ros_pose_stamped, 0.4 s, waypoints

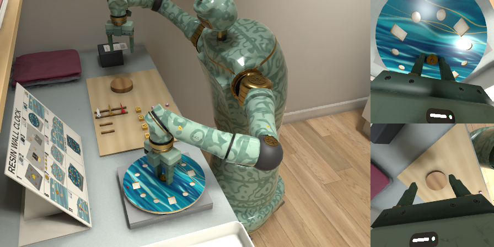R 502 -321 163, 1 0 -100, -92 40 -1, 80. L 505 390 63, -2 0 -100, -46 89 1, 36. Base. Camera 676 1110 820, -25 -76 -60, -95 31 1
right_pose: {position: {x: 0.5021, y: -0.3206, z: 0.1635}, orientation: {x: -0.548, y: 0.836, z: -0.003, w: 0.005}}
right_gripper: {position: 0.0800}
left_pose: {position: {x: 0.5047, y: 0.3896, z: 0.0634}, orientation: {x: 0.237, y: -0.972, z: -0.004, w: 0.009}}
left_gripper: {position: 0.0364}
base: {forward: 0.0000, left: 0.0000, turn_left: 0.000}

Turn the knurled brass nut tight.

right_pose: {position: {x: 0.5024, y: -0.3207, z: 0.1633}, orientation: {x: -0.548, y: 0.836, z: -0.003, w: 0.005}}
left_pose: {position: {x: 0.5042, y: 0.3894, z: 0.0628}, orientation: {x: 0.237, y: -0.971, z: -0.004, w: 0.009}}
left_gripper: {position: 0.0004}
base: {forward: 0.0000, left: -0.0001, turn_left: 0.000}
